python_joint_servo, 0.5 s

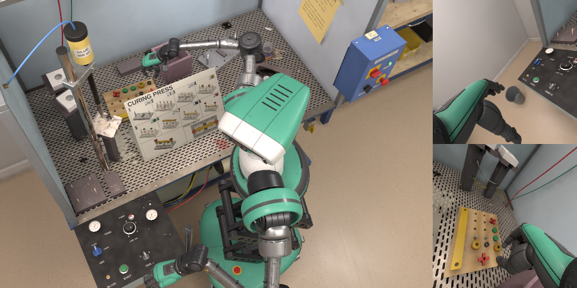R joints 91 112 -96 98 86 -38 7, 380 -632 146, 4 -1 -100, 95 -32 4, 10, tips 15 29 124, 15 64 126, 6 44 74, -10 40 66, -22 39 59. L joints 12 55 18 137 56 -99 29, 410 314 254, 0 0 -100, -100 0 0, 96, tips 15 12 123, 21 -106 124, 4 -106 125, -13 -107 122, -28 -104 102. Torso joints 244. Base. Camera 366 724 1758, -12 -50 -86, -99 17 4
right.servo_j([1.581, 1.948, -1.684, 1.704, 1.504, -0.663, 0.120])
right.gripper.move(0.010)
right.move_thumb(0.015, 0.029, 0.124)
right.move_index(0.015, 0.064, 0.126)
right.move_middle(0.006, 0.044, 0.074)
right.move_ring(-0.010, 0.040, 0.066)
right.move_little(-0.022, 0.039, 0.059)
left.servo_j([0.204, 0.953, 0.309, 2.388, 0.976, -1.721, 0.500])
left.gripper.move(0.096)
left.move_thumb(0.015, 0.012, 0.123)
left.move_index(0.021, -0.106, 0.124)
left.move_middle(0.004, -0.106, 0.125)
left.move_ring(-0.013, -0.107, 0.122)
left.move_little(-0.028, -0.104, 0.102)
torso.move(0.244)
base.move(0.000, 0.000, 0.000)

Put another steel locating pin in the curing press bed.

right.servo_j([1.582, 1.635, -1.865, 1.361, 2.004, -0.513, -0.499])
right.move_thumb(0.015, 0.029, 0.125)
right.move_little(-0.021, 0.039, 0.059)
left.servo_j([0.203, 0.953, 0.312, 2.389, 0.976, -1.722, 0.500])
